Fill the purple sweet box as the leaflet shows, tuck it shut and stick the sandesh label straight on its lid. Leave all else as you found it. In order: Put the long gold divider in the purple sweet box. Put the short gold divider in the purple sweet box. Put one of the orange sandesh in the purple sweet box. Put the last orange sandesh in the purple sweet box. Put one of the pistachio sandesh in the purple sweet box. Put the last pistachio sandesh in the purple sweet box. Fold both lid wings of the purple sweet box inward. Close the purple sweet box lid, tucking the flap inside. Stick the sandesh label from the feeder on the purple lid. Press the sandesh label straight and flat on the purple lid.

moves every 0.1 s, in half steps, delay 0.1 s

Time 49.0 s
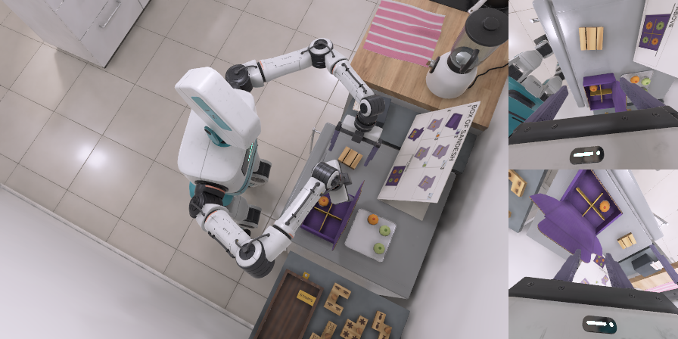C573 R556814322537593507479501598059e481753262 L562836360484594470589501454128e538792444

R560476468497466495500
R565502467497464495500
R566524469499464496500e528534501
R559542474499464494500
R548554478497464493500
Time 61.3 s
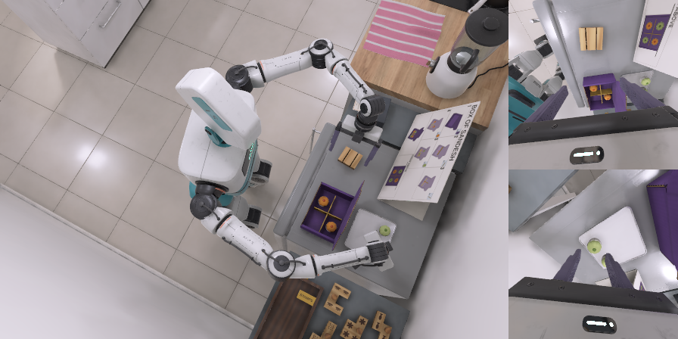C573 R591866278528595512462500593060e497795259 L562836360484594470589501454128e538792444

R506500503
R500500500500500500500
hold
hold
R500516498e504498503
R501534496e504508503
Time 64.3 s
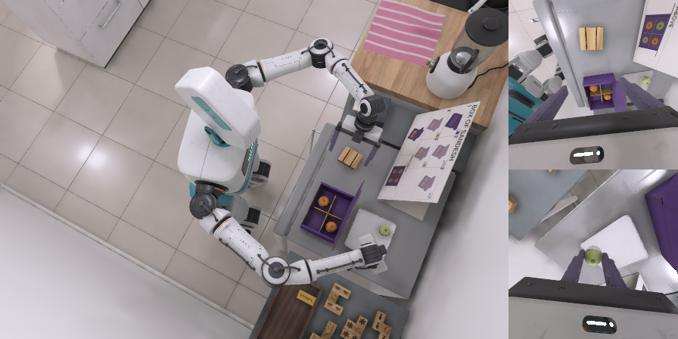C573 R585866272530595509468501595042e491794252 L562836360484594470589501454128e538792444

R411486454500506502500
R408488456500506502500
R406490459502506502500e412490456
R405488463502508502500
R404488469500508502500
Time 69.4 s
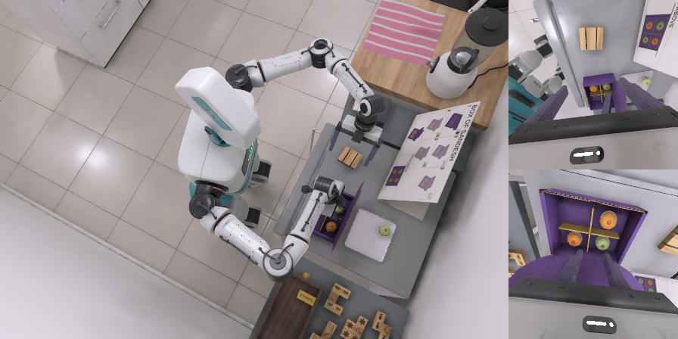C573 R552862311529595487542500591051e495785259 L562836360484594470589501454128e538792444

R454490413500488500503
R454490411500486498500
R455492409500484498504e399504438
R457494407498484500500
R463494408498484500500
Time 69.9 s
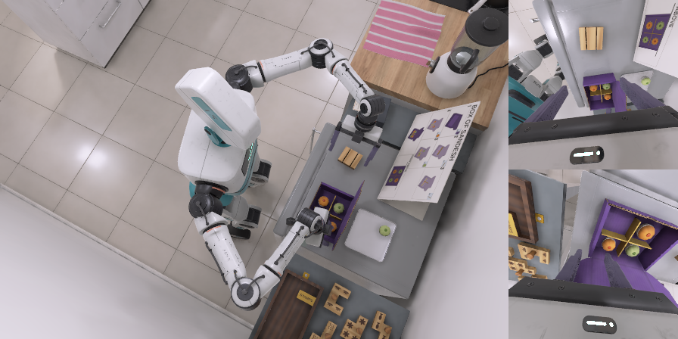C573 R540860286532594492530498595055e471786238 L562836360484594470589501454128e538792444

R470496405500482500500
R480498405500478498504
R497500412498476498500
R515504425498476498500
R540506444498476498500
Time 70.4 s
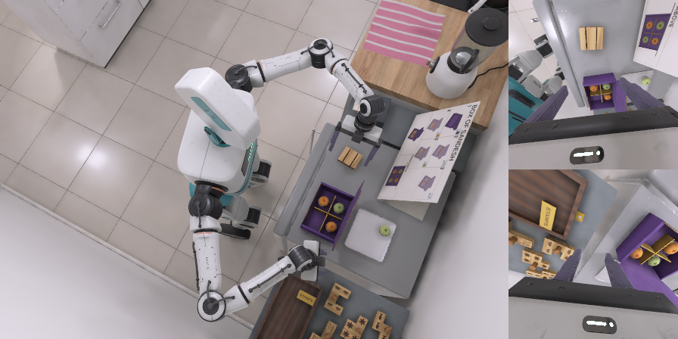C573 R536859261535594498510498599059e445792230 L562836360484594470589501454128e538792444

R561506462498476498500e532494503
R582506486499476496500e561488511
R594506506499478496500e580488518
R597506525498478498500
R594506541499478496500
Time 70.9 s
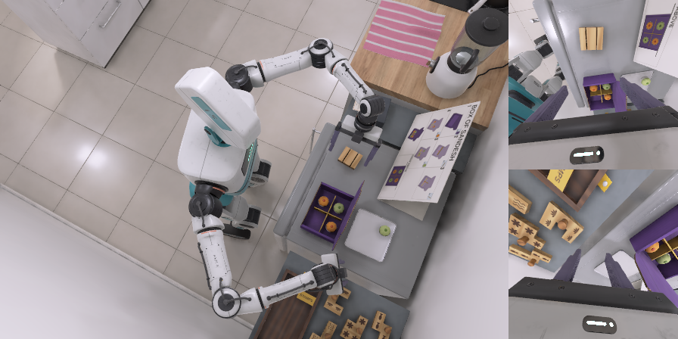C573 R556861256537593507488498599059e456791232 L562836360484594470589501454128e538792444

R590506554499478496500
R587506562501478496500
R582508567501478496500
R577510570499480496500e574508551
R574508576499480496500e571508557
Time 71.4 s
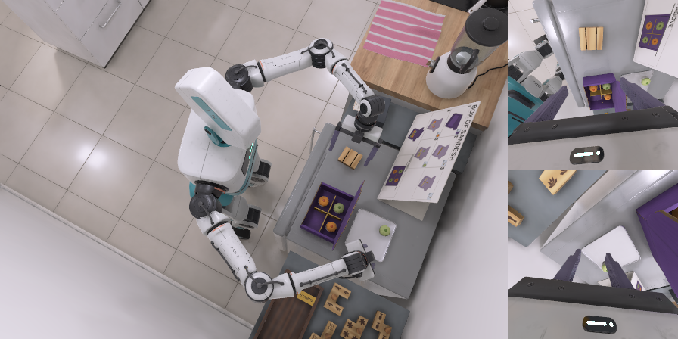C573 R580863272536592515467498594059e480793243 L562836360484594470589501454128e538792444

R570508577499478496500e570512563
R566508576501478496500e562516565
R557510571501480496500e554516564
R543506554499486496500
R528504535498490498500
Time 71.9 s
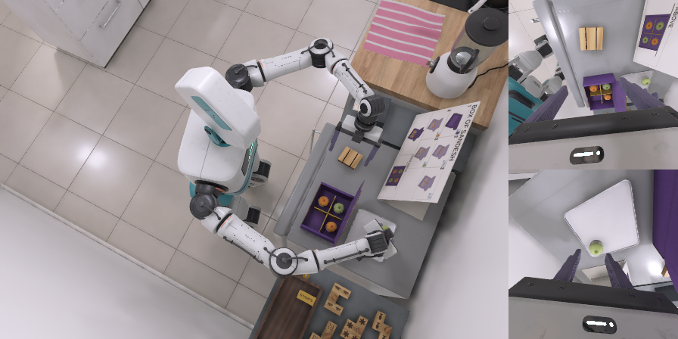C573 R597866292535591522449499586059e499796261 L562836360484594470589501454128e538792444

R515500517
hold
hold
hold
R502516500500500498500
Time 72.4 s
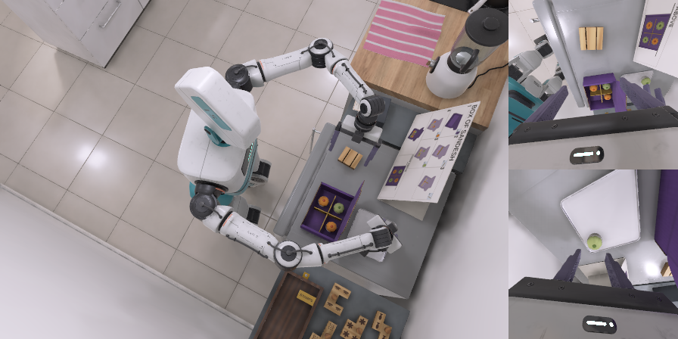C573 R600866296535591523446500584059e502798267 L562836360484594470589501454128e538792444

R502532500
R502546500
R504550501
R500546500
R500534498
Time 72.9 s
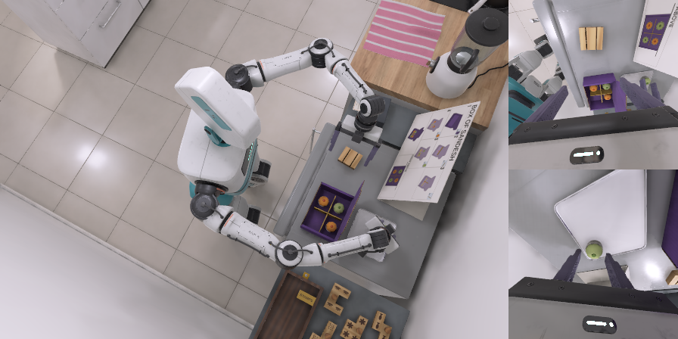C573 R600876296536591523446500584059e503803268 L562836360484594470589501454128e538792444

R500518500
hold
hold
R500500498500502500480
hold
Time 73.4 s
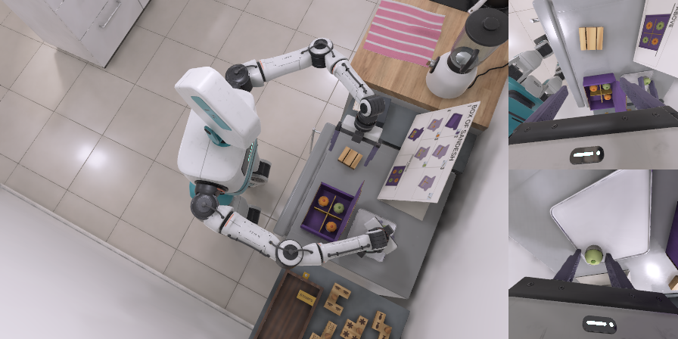C573 R600880296536591523446500584059e503805268 L562836360484594470589501454128e538792444

hold
hold
hold
hold
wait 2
R500480500
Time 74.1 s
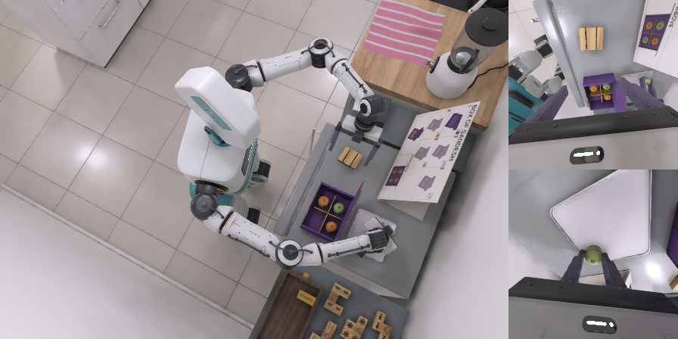C573 R600880296536591523447500585042e503805268 L562836360484594470589501454128e538792444

R500456502
R494430501500502500500e491456482
R487410502500504500500e488444478
R477400504500508500500e477438470
R471398505500512500500
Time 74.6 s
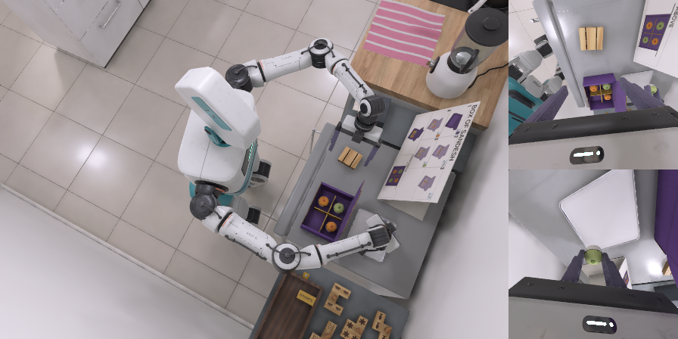C573 R598862296537590522449500586042e501797265 L562836360484594470589501454128e538792444

R464398506502516500500
R462400510502518502500
R458404511500518502500e472440485
R455404513500520502500e468442486
R449408515502524500500e468444488
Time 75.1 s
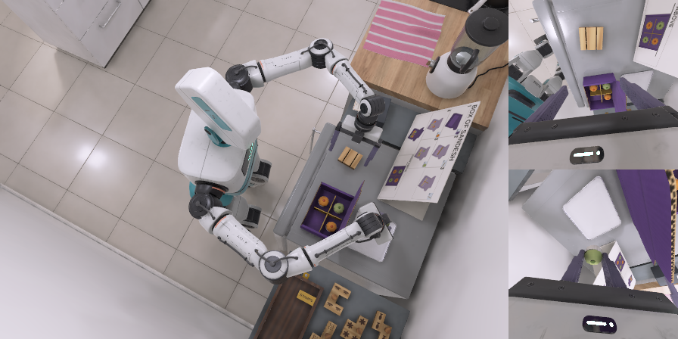C573 R588835298540590515464501593042e493780257 L562836360484594470589501454128e538792444

R442414518502526500500e467444492
R431424521500530502500
R423434523500532502500
R414452526502534502500
R408472525502534502500e465460494
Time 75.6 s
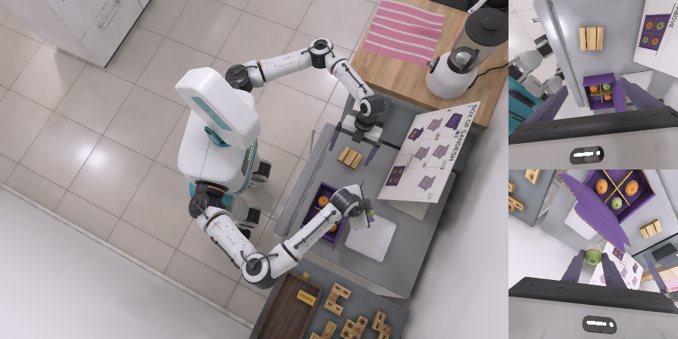C573 R569814304543590504491500600042e483766254 L562836360484594470589501454128e538792444

R413498520500528502500e467470492
R422524515500522502500
R434554509502522502500
R440578504502522502500
R449594499502520502500
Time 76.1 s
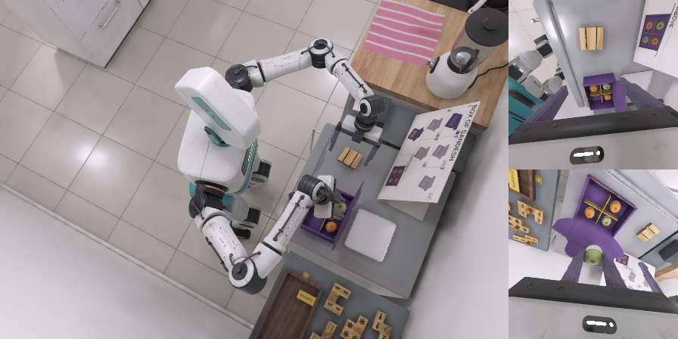C573 R548819307543590493517500599042e475760251 L562836360484594470589501454128e538792444

R458600499500520502500e511518496
R462602499500522502500e520516503
R465600500500522502500e529524507
R468598498502522502500e533530508
R472592497502520500500e533532510
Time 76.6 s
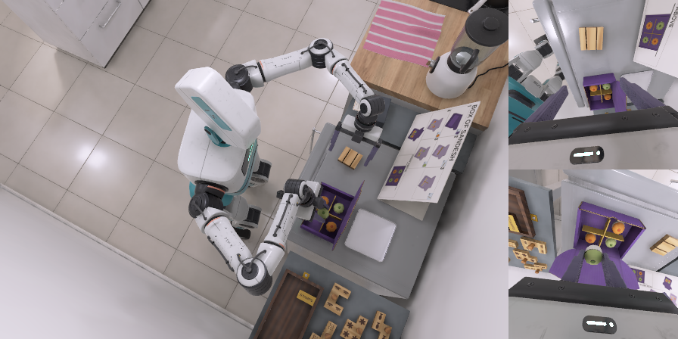C573 R537847307540590484536500593042e479766251 L562836360484594470589501454128e538792444

R480570499500516500500
R486544500500510500500
R494520501
R498506500
hold
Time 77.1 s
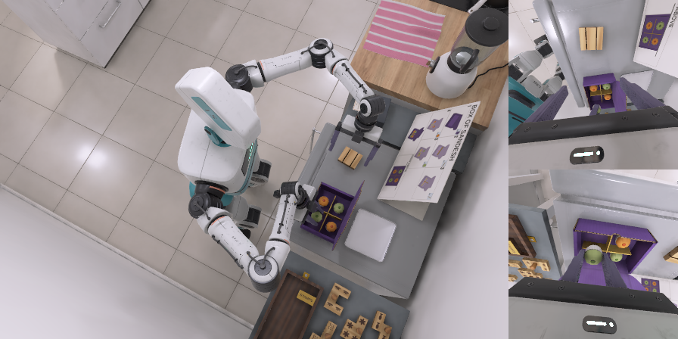C573 R532861306538590481546500589042e486772253 L562836360484594470589501454128e538792444

R500500500
R500502500
R500512500500502500500
R500528502
R500546502
R500560500e519530505
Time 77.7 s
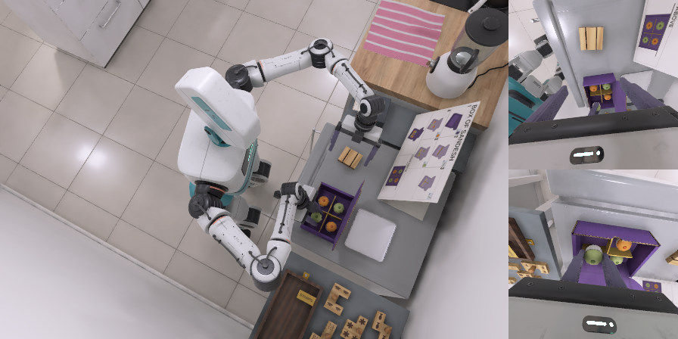C573 R532865307538590480547500588042e487774253 L562836360484594470589501454128e538792444

R498558500e517528505
R498550500e515526507
R500536500
R500524500500500502509
R500512502
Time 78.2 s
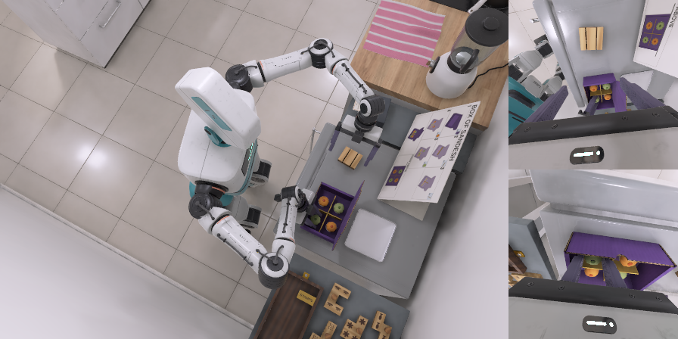C573 R532879306538590480547500588042e492782255 L562836360484594470589501454128e538792444

hold
hold
hold
hold
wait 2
R500482498 L503500494500500498487
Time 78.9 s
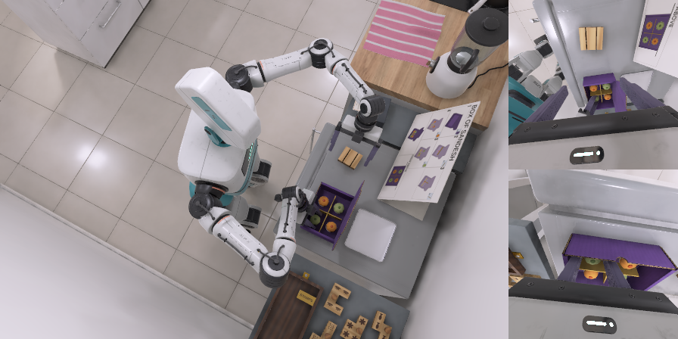C573 R532880307537591480547500588051e492783256 L562836360484594470589501454128e538792444

R500462498 L504498487502500498460
R500442500 L508496477505500497460
R500430498500500500497 L511494469507500497460
R500440490500494500500e467464482 L514492466507500497460
R500456478500488498500e456474472 L514492466505500495460
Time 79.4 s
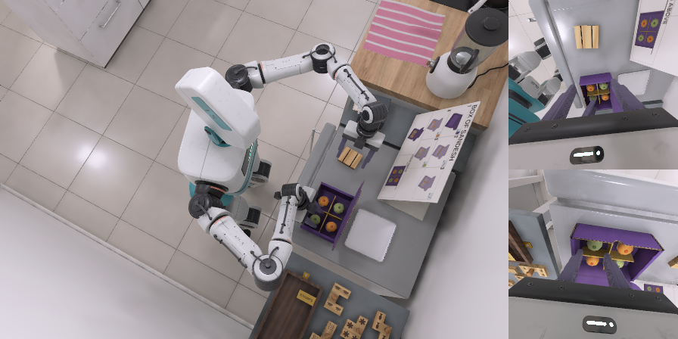C573 R532866306538591481546500589051e488776253 L564835354485595474589501454077e539790437

R501466462500482498500 L511494469505500495468
R500470451500474498493 L509496473505500497484
R503470446500468498500 L511496471505500497500
R506468444500466498496 L514494466507500495500
R507468446501464496500 L521490449509498493500
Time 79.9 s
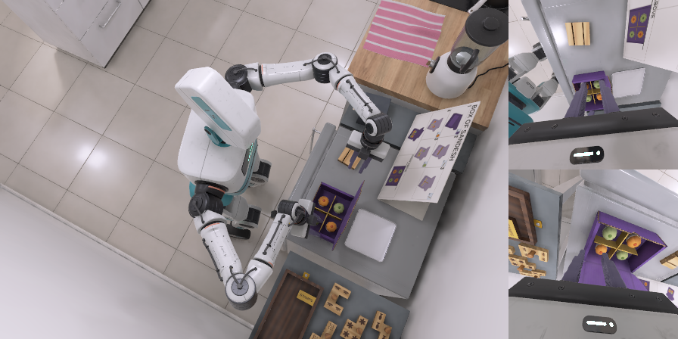C573 R533857294543590491524499597037e469774240 L567833346489597479589500454030e540787426

R509468449501464496496 L525488435512498492500
R510470453500464498500 L520488443511500494500
R511470457500464498497 L515492460507500495500
R511470459499464496500 L510496479503500494500
R511474461499464496500
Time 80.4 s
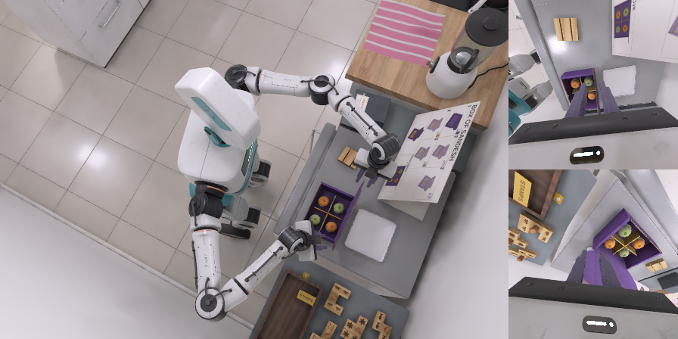C573 R536848281546589508490497599030e446782231 L572831333493599487589500454030e536782402

R514476464500466498500
R516478468500466498500 L502500500
R514482476499464496500
R513486482499464496500e500498500
R510492488501464496500e504496501
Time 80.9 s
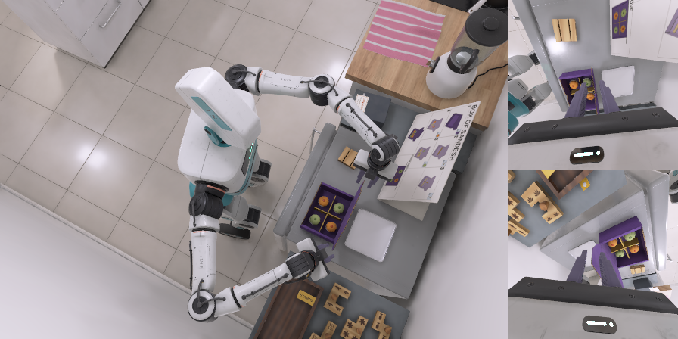C573 R539842273543587523457497590030e440786230 L573831333494599487589499454030e535782401

R509494493501464496500e510494502
R505496497500464498500e516494503
R502496498500464498500
R502498500501464496500
R500500500501466496500
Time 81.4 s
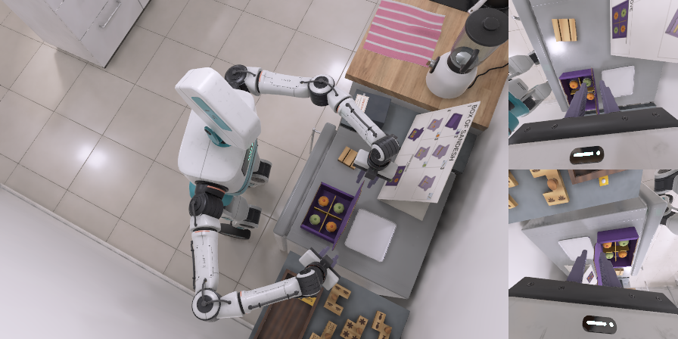C573 R541840271535586538429498570030e443785231 L573831333494599487589499454030e535782401

R500498500501468496500
R500498500501470496500
R498498500500476498500
R498500500500484500500
hold
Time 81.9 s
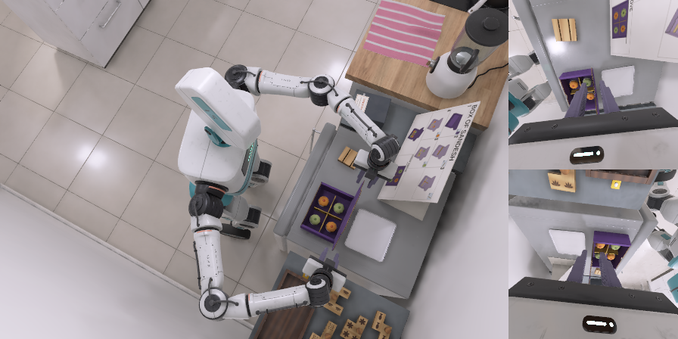C573 R541840271525585547413499548030e449785231 L573831333494599487589499454030e535782401

hold
hold
R502500500498500500500 L502500502 B500500499
R506500503 L505500505 B499500497
R511500504500498500500 L507500505500498500500 B497500493
R515500505 L511500506 B495500489
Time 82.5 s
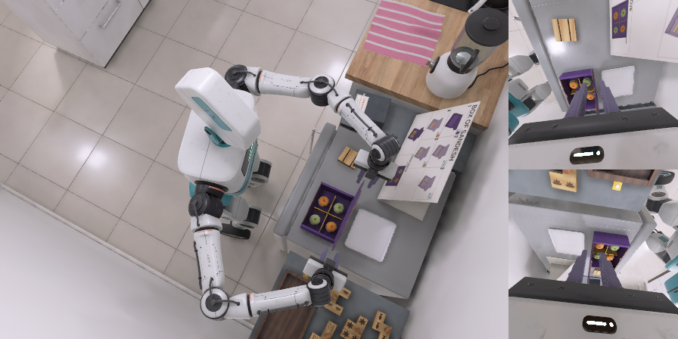C573 R541840271525585547412500547030e450784232 L573831333494599487589499454030e535782401

R519500507500498498500 L513500508500498500500 B494500486
R525500510500496498500 L516500515500496500500 B494500484
R530500513500494500500 L523500522500494500500 B493500482
R538500517500494500500 L524500524500494500500e504490511 B492500480
R539500519500494500500 L524500526500494500500e506492513 B492500479
